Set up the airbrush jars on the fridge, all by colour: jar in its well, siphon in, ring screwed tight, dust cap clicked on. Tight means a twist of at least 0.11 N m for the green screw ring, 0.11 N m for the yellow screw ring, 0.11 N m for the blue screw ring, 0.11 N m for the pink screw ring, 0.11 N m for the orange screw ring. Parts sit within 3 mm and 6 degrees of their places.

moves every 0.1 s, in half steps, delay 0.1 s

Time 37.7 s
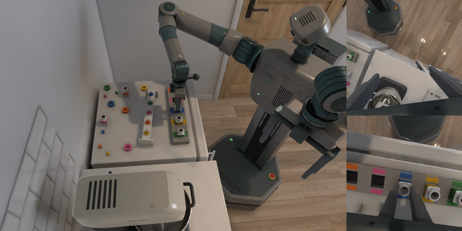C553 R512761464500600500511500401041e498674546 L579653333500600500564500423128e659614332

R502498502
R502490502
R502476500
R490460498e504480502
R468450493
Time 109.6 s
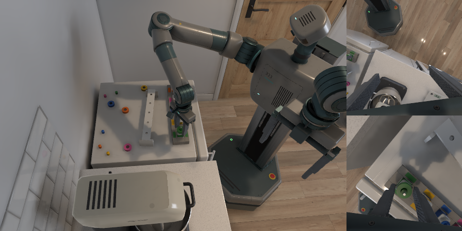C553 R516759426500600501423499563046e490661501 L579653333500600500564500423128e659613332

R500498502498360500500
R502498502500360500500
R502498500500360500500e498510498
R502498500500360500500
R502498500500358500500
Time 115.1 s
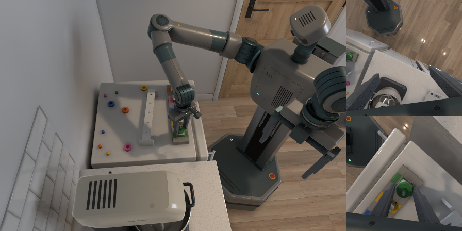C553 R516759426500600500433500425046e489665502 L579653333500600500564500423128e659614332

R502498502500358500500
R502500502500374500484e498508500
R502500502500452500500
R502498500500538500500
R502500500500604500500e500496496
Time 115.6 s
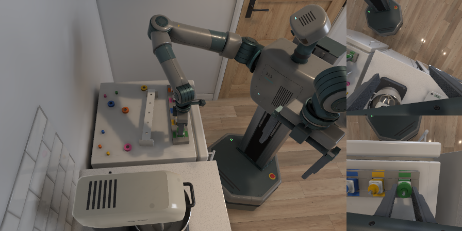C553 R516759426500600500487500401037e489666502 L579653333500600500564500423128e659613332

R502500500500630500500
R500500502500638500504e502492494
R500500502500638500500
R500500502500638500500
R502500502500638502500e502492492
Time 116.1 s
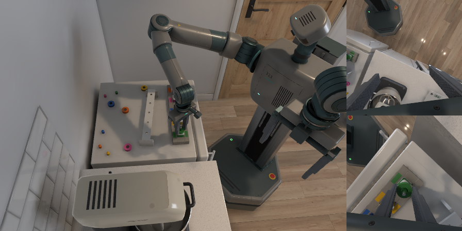C553 R516759426500600500406500465037e489664502 L579653333500600500564500423128e659613332

R502500502500638502500
R500500502500638502500e502490494
R500500502500638500500
R500500502500640500500e502492494
R500500502500640502500
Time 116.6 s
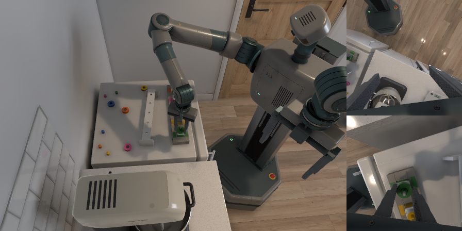C553 R516759426501600500415500553037e490663501 L579653333500600500564500423128e659613332

R500500500502638502500e502486492
R500500500502638502500
R500500502500634502500e504488490
R500500502500616502500
R500500502500594500500
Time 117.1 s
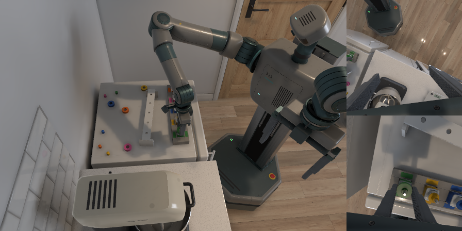C553 R516759426500600500497500600037e491660500 L579653333500600500564500423128e659613332

R500500502500576500500
R500500502500570500500e502494492
R502500502500570500500
R502500502502566500500
R502500502502548500500
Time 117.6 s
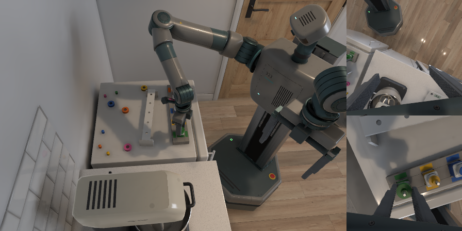C553 R516759426500600500548500588039e491659500 L579653333500600500564500423128e659613332

hold
R502498502500510500500
hold
hold
hold
R502498500500502500511
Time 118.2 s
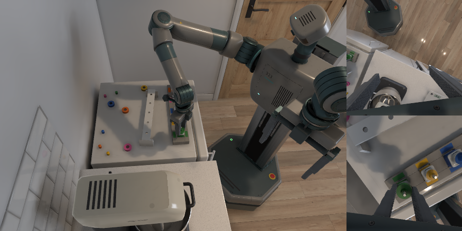C553 R515760426500600500557500582038e491659500 L579653333500600500564500423128e659613332

hold
hold
hold
R502492502500494500500
R502480502500484500500
R502462502500464500500
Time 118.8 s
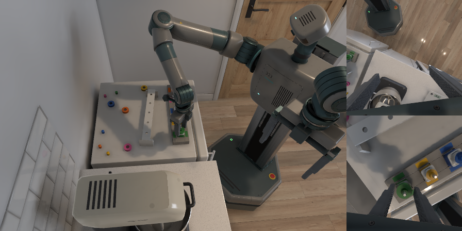C553 R516759426501600500556499583049e491658500 L579653333500600500564500423128e659613332

R502444500500440500500e508476512
R492438498500414500500e502498516
R474442492500394500500e488544524
R450456489500384500500e480576522
R428470485500382500500e482572514
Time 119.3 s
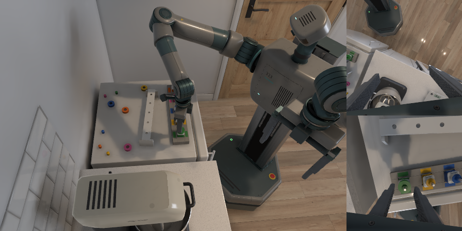C553 R513748425500600500505500600049e490662504 L579653333500600500564500423128e659614332

R414482480500384500507e488548504
R408488478500386500500e492532496
R408494476498388500500e494524488
R406500476498388502500e494524484
R406504474498388502500e496518478
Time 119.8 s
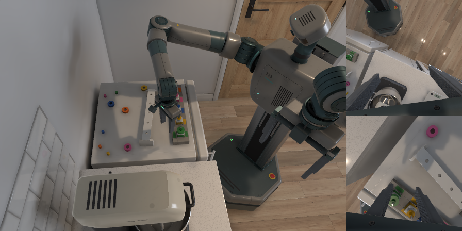C553 R495745420501600501429500570056e488669504 L579653333500600500564500423128e659613332

R404508476500388502500
R406512476500388502500
R406516476498388502500
R408522476498388502500
R410528476498388502500
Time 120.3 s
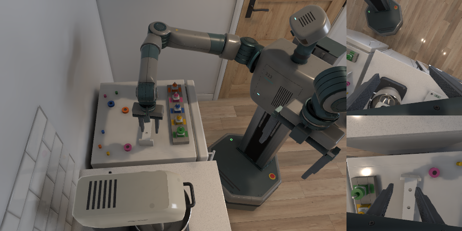C553 R472748415501600500401501487056e487675498 L579653333500600500564500423128e659614332

R412534476500386502500
R416542479498386502500e499530450
R420552479498384502500e501534448
R432560483498388502500
R448566485498394504500
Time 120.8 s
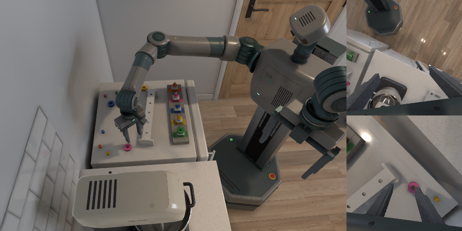C553 R454758410501600500443501418056e487682489 L579653333500600500564500423128e659613332

R464562491500408504500
R482552496500432502500
R492532500500456502500
R500516500
hold
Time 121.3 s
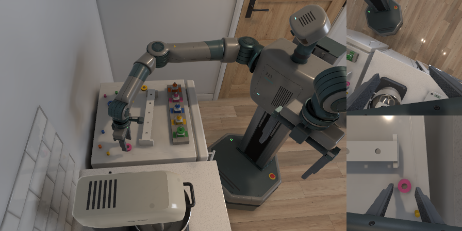C553 R449768409500600500486500401056e487688485 L579653333500600500564500423128e659613332

hold
hold
R502512500
R504526500
R504534502
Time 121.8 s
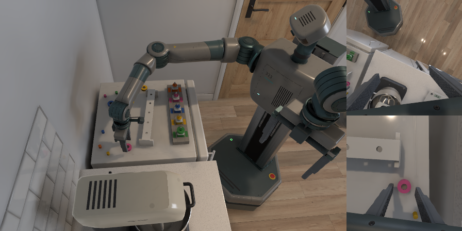C553 R449769409500600500488500401056e487689485 L579653333500600500564500423128e659613332

R504532502
R502520502
hold
hold
R502498500500500500472
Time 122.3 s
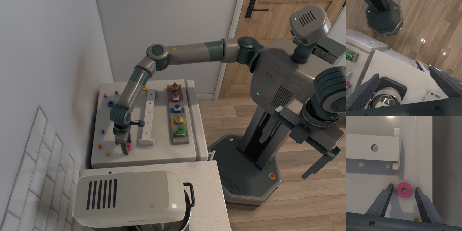C553 R450775409500600500488500401056e487692484 L579653333500600500564500423128e659613332

hold
hold
hold
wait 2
R502482502
R504464504500496500500
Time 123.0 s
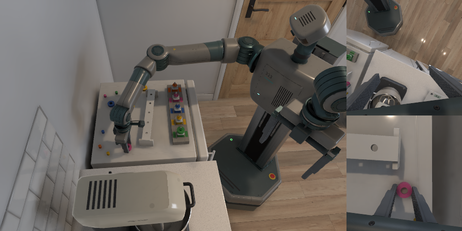C553 R450774409500600500488500401037e487691484 L579653333500600500564500423128e659613332

R512432514500490500500
R524410528500480500500
R539398549500468500500
R555402569500456500500
R569416585500446498500
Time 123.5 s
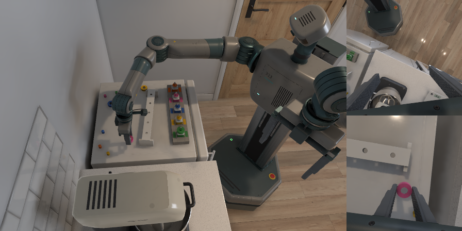C553 R456755417499600499509499400037e487683495 L579653333500600500564500423128e659613332

R576430595500442498500e506464608
R582444599502438498500
R586456604502438498500
R588464606502438498500
R588472610502438496500
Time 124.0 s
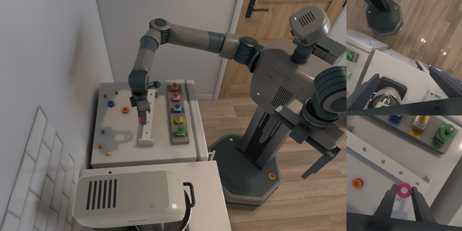C553 R474745438499600499551500414037e489677520 L579653333500600500564500423128e659614332

R588478610502436498500
R588484610502436498500e532504603
R590490610502436498500e538506607
R590494610502438498500
R590500610502438498500
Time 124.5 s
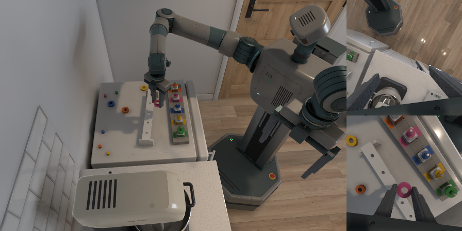C553 R490742459499600499582500442037e497679544 L579653333500600500564500423128e659614332

R590506610502440498500
R588516608502446498500
R584524601502454498500
R567538579502468498500
R549548555502480498500
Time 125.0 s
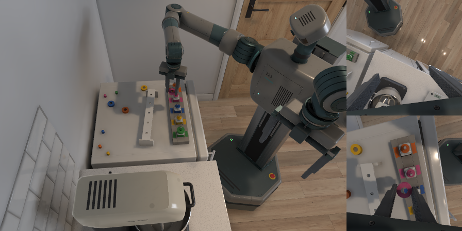C553 R508747481499600499597500477037e509685565 L579653334500600500564500423128e659614332

R528546528
R514538512
R506522504
R504510502
hold
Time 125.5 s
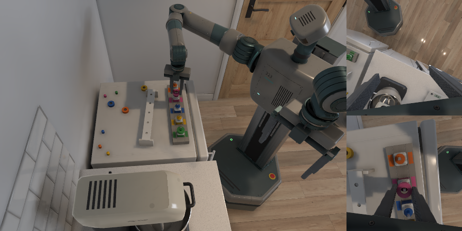C553 R510754484500600500598500480037e512688569 L578653333500600500564500423128e659614332

hold
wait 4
R502498498
hold
hold
hold
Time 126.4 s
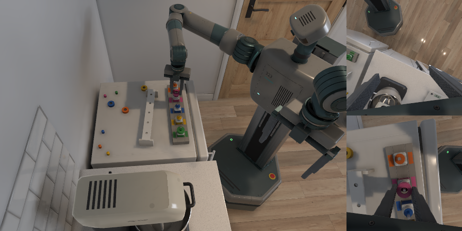C553 R510754484500600500598500480037e512688569 L579653333500600500564500423128e659614332

hold
R502500500500496500500
R502504500500494500500
R502508500
R502510500
R502510500
R504510500
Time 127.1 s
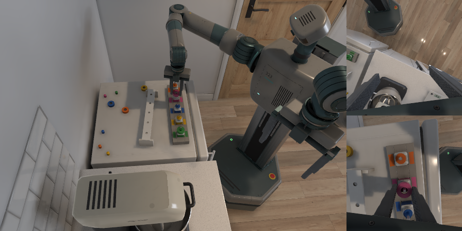C553 R510755484500600500598500482037e512688569 L579653333500600500564500423128e659614332

R504508500
R502506500
R502506500
R502506500
hold
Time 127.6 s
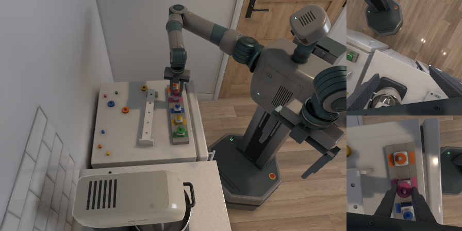C553 R510757484500600500598500482037e512688569 L579653333500600500564500423128e659614332

hold
R502500500500546500505
R502500500500592500500
R502500500500626500500
R502500500500636500500e500496498
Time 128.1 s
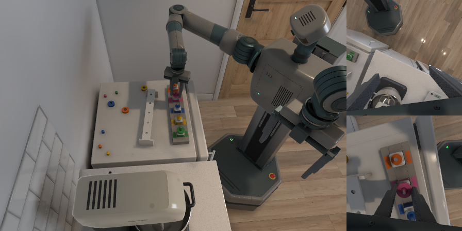C553 R510758484500600500588500453038e512689569 L579653333500600500564500423128e659614332

R502500500500638500500
R504500500500640500500
R504500500500640500500
R504498500500640500500
R502498500500640500500
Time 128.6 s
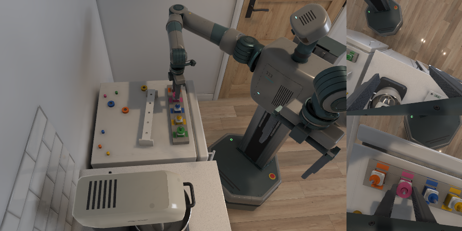C553 R510758484500600500506500400038e512688569 L579653333500600500564500423128e659613331

R502498500500640500500
R502498500500640500500e498494498 Le496500502
R502498500500640502500
R502498500500640502500
R502498500500638502500
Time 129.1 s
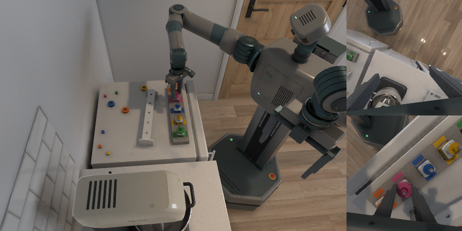C553 R510758484500600500412500452038e512688569 L579653333500600500564500423128e659613332

R502498500500638500500
R502498500500640500500
R502500500500640502500
R502500500500640502500
R502498500500640502500
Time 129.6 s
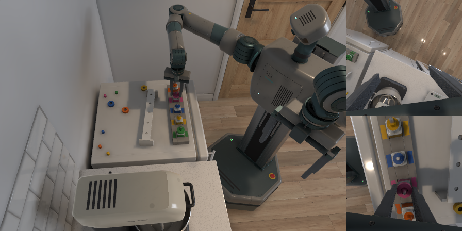C553 R511758484500600500414500550038e512689569 L579653333500600500564500423128e659613332

R500498500500640500500e498494496 Le496502502
R500498500500640500500
R500498500500640500500
R502500500500640500500
R504500500502640500500
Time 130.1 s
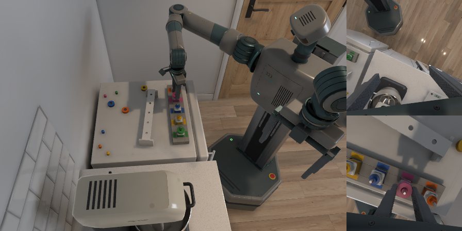C553 R510758484501600500499500600038e512688569 L579653333500600500564500423128e659613332

R504500498502640500500
R502500498500640500500
R502500500500640502500
R502500500500632502500
R502500500500594502500
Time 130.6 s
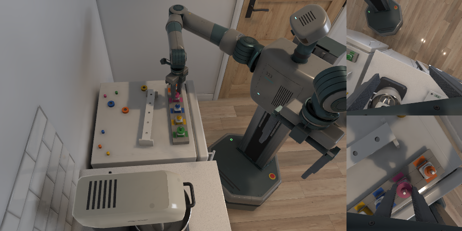C553 R510758484501600500579499561038e512689569 L579653333500600500564500423128e659613332

R502498500500550500500
hold
hold
hold
hold
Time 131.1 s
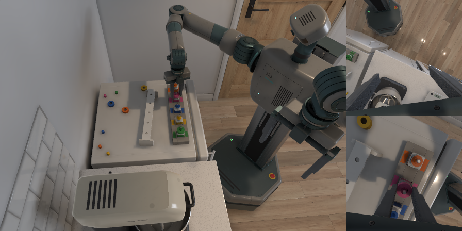C553 R510758484501600500594499533038e512689569 L579653333500600500564500423128e659613332

R502498500500454500510e498492496 Le498502500
R502498500500408500508
R502498500500374500500
R502498500500364500500
R502498500500360500500
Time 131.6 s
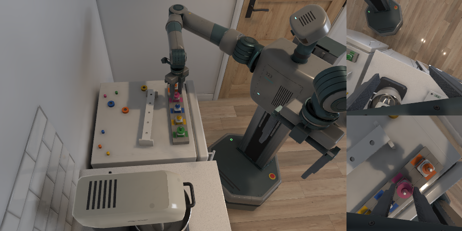C553 R510758484501600501549499587046e512688568 L579653333500600500564500423128e659613332

R502498500498360500500
R502498500498360500500
R502498500498360502500
R502498500500358502500
R504498500500358500500e498494496
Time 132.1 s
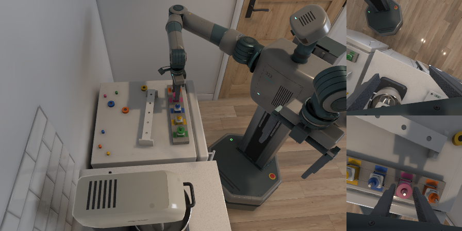C553 R510758484500600500459500591046e512689569 L579653333500600500564500423128e659613332

R502498500500360500500 Le494504496
R502498500500360500500
R502498500500360500500e500498498
R502496500500358500500
R502496500500360500500
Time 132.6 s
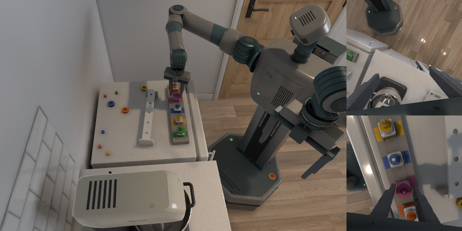C553 R510758484500600501401500511046e512688568 L578653333500600500564500423128e659613332

R504498500500360500500
R504498500500360500500
R502498498500358500500
R502498500500358500500
R502498500500374500487
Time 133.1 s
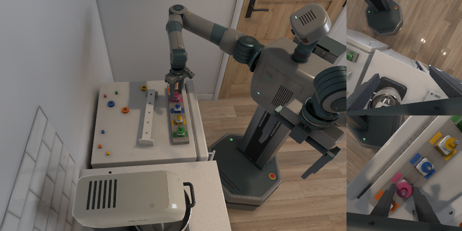C553 R510758484500600500440500420046e512689569 L579653333500600500564500423128e659613331

R502498500500448500500
R502498500500532500500e498494498 Le496502502
R502498500500594500500
R502498500500620500500
R502498500500628500494
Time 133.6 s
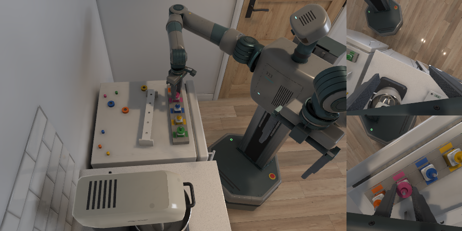C553 R510758484500600500423500436038e512688569 L579653333500600500564500423128e659613332

R502500500500628500500
R502500500500628500500
R502500500500628502500
R502500500500628502500
R502500498500628502500
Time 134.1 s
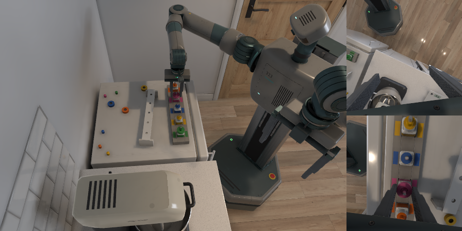C553 R510758484500600500401500516038e512689568 L579653333500600500564500423128e659613332

R502500498500628500500e498494496 Le496504500
R502500500500628500500
R502500500500628502500
R502500500500628502500
R502500500500628502500
